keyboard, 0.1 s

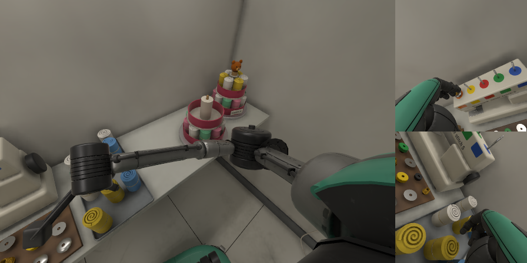R -232 401 185, 9 98 19, -91 0 42, 35, tips 15 12 124, 15 82 126, 6 43 74, -10 40 66, -21 39 60. L -502 173 18, 0 100 1, 81 1 -58, 96, tips 15 12 123, 21 -106 124, 4 -106 125, -13 -107 122, -28 -104 102. Base. Head -24 39. Camera 512, 4 72 70, 100 -5 0

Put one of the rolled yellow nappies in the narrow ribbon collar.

R> f7 x5 index 0 -1 0 middle 0 0 1
